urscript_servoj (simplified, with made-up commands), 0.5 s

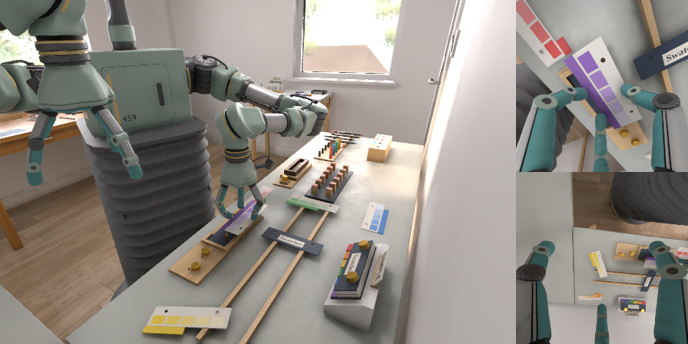R joints 103 38 -76 113 -121 134 119, 422 -163 289, 0 0 -100, 0 100 0, 142, tips 0 -82 147, 71 41 147, -71 41 147. L joints 68 35 -78 127 -149 124 69, 376 126 55, 0 0 -100, 92 40 0, 53, tips 0 39 146, 26 -18 145, -27 -18 145. Torso joints 303. Base. Camera 910 -190 460, -74 52 -43, 59 81 -3
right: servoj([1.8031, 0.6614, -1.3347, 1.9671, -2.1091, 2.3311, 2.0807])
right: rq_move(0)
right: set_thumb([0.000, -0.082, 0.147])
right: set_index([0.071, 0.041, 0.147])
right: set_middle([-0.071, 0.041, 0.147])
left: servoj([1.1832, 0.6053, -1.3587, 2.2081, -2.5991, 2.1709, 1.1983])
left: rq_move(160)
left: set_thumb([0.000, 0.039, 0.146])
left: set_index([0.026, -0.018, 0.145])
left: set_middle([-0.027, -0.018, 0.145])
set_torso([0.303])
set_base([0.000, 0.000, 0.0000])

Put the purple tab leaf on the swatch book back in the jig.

left: servoj([1.2108, 0.5177, -1.4369, 2.2172, -2.5867, 2.1279, 1.3362])
left: rq_move(187)
left: set_thumb([0.000, 0.033, 0.145])
left: set_index([0.024, -0.014, 0.144])
left: set_middle([-0.025, -0.015, 0.144])
set_base([0.000, 0.000, -0.0002])
